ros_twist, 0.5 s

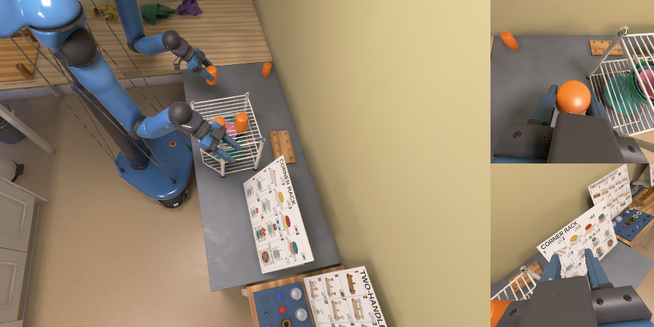R 563 -393 1208, 81 -30 -50, -34 -94 0, 44. L 423 84 1091, 71 0 -71, -1 -100 0, 51. Base. Camera 570 -815 1997, 4 44 -90, 100 6 7

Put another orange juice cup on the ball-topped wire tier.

right_twist: {linear: {x: 0.000, y: 0.000, z: 0.000}, angular: {x: 0.00, y: 0.00, z: 0.00}}
right_gripper: {position: 0.044}
left_twist: {linear: {x: 0.029, y: -0.162, z: 0.133}, angular: {x: -0.01, y: 0.01, z: -0.70}}
left_gripper: {position: 0.041}
cmd_vel: {linear: {x: 0.000, y: 0.000}, angular: {z: 0.000}}
